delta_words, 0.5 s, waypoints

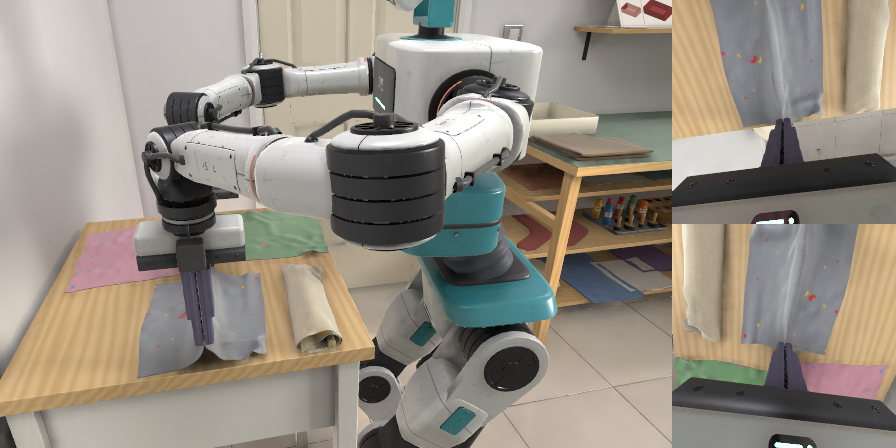R -228 417 771, 0 100 -1, -97 0 -22, 2. L -180 417 554, 0 100 0, 97 0 22, 2. Base. Camera 1270, 0 41 91, 100 0 0

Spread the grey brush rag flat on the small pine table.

R up 50 away 5 ccw 2 close 2 L up 50 away 5 ccw 2 close 2 B500500500
